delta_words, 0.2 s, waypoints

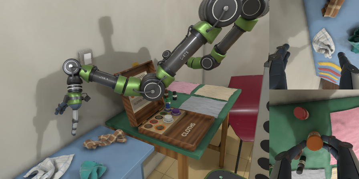R 193 506 1399, 0 100 0, 62 0 78, 35, tips 0 -27 145, 12 26 146, -12 26 147. L -340 384 720, -48 88 0, 62 33 -71, 126, tips 0 75 145, 12 -74 147, -12 -74 147. Base. Camera 1357, -3 34 94, 100 10 0

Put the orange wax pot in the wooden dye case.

R right 6 up 33 near 14 tipaway 0 close 15t500510497i500491498m500491498 L right 0 tipaway 0
